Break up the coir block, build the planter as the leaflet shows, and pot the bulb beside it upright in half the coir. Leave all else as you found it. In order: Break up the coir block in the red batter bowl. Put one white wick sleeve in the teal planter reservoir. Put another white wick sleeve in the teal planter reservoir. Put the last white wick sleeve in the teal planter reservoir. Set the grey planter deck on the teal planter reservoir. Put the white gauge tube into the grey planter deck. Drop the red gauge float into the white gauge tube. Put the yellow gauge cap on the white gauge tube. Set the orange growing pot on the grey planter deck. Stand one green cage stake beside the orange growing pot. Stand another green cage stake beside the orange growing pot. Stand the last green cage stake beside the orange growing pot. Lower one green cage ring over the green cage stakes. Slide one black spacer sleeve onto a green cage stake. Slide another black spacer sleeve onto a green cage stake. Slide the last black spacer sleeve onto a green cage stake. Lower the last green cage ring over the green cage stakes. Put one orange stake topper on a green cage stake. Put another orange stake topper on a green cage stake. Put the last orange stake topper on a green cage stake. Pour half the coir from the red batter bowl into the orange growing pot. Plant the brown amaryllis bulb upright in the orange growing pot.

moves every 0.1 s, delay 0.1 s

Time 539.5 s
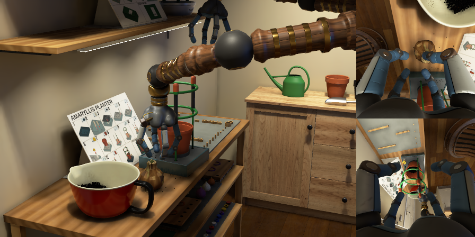C517 R533572770486597479522482404109t500435679i564500679m500564679r436500679e645527784 L484657654500600500405500469055t500537679i537500679m500463679r462500679e539552573

B522494500
L500500500 B516496500
hold
hold
hold
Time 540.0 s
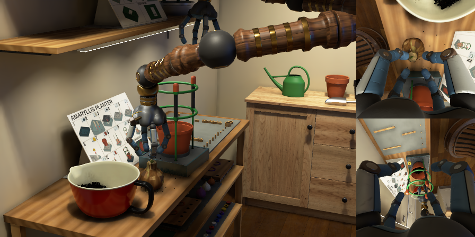C517 R523574778486597478522481404109t500435679i564500679m500564679r436500679e638527790 L474659662501600500405500469055t500537679i537500679m500463679r462500679e531552578

hold
hold
hold
hold
hold
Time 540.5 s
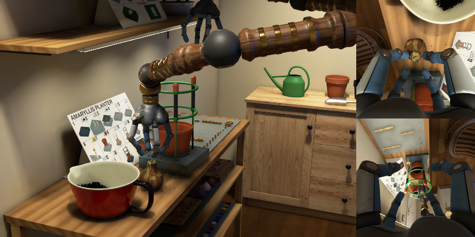C517 R525573777486597479522482404109t500435679i564500679m500564679r436500679e638527789 L476658660500600500405500469055t500537679i537500679m500463679r462500679e532552579

hold
hold
L502509496
L501519495
R499501499 L501521496
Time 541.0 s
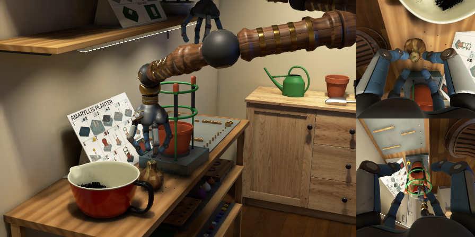C517 R525573777486597479522482404109t500435679i564500679m500564679r436500679e638527789 L475658660500600500405500469055t500537679i537500679m500463679r462500679e532553578

L501517497
L501512498
L502509498
L502504498
hold
